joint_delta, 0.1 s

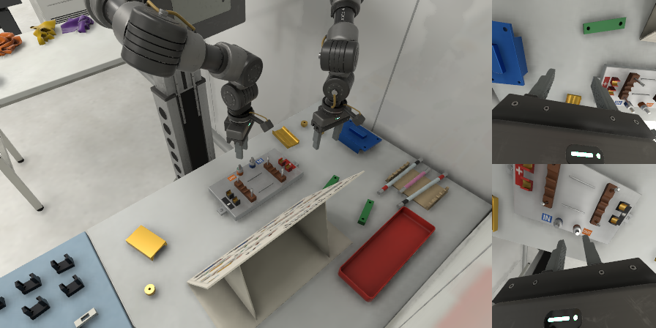R joints 97 15 -123 112 -59 -5 -24, 441 -137 123, 0 -1 -100, 47 -88 0, 32. L joints 90 5 -118 70 -63 9 -35, 584 95 107, 0 -1 -100, -22 -98 1, 69. Torso joints 880. Base. Camera 959 -583 797, -51 45 -73, 68 73 -2

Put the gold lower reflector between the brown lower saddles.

R503503501514498493510500 L503504504516500492506500 B487500499
